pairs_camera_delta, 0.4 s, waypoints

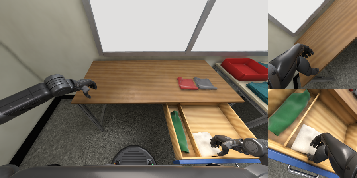R 504 371 545, -4 90 44, 7 -44 90, 31, tips 15 24 124, 21 70 125, 4 70 125, -13 70 122, -28 72 109. L -272 20 584, 2 59 81, -21 79 -58, 56, tips 15 -11 125, 21 -82 125, 4 -83 126, -13 -83 121, -27 -85 109. Base. Head 0 49. Camera 1447, 0 -66 -75

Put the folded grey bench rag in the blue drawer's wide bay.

R: position x=+3 y=-149 z=-1 rotation rx=+26.5 ry=+1.9 rz=-1.7 thumb thumb_x=+0 thumb_y=+0 thumb_z=+0 index index_x=+0 index_y=+0 index_z=+0 middle middle_x=+0 middle_y=+0 middle_z=+0 ring ring_x=+1 ring_y=-1 ring_z=+0 little little_x=+0 little_y=+0 little_z=+0 | L: position x=+0 y=+0 z=+0 thumb thumb_x=+0 thumb_y=+0 thumb_z=+0 index index_x=+0 index_y=+0 index_z=+0 middle middle_x=+0 middle_y=+0 middle_z=+0 ring ring_x=+0 ring_y=+0 ring_z=+0 little little_x=+0 little_y=+0 little_z=+0 | base forward=+0 left=+0 turn_left=+0.0
